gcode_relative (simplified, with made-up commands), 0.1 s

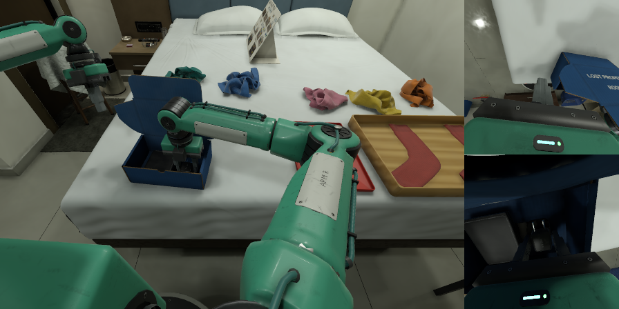R 547 -71 728, 0 0 -100, -5 -100 0, 45. L 649 204 874, -34 -19 -92, 2 -98 20, 0. Base. Camera 99 -236 1262, 70 3 -72, 6 -100 2

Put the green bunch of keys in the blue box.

T1 G91 G1 X0.4 Y0.1 Z6.5
